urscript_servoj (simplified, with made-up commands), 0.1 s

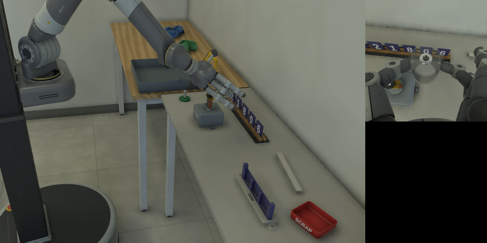R joints 50 32 21 112 123 21 -70, 706 -302 198, 81 -10 -58, -12 -99 0, 52, tips 0 -40 167, 30 100 175, 0 36 167, -30 100 175. Torso joints 745. Base. Camera -16 -1429 829, 37 77 -51, 91 -41 4
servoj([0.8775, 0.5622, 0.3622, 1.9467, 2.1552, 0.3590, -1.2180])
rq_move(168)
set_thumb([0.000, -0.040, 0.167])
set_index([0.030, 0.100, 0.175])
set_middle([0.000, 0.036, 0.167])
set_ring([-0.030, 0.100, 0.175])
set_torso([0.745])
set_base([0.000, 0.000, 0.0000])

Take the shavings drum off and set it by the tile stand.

servoj([1.0600, 0.6858, 0.5082, 1.8231, 1.8450, 0.3096, -1.0389])
rq_move(192)
set_thumb([0.000, -0.021, 0.160])
set_index([0.030, 0.099, 0.175])
set_middle([0.000, 0.007, 0.155])
set_ring([-0.030, 0.099, 0.175])
set_base([0.000, 0.000, -0.0001])
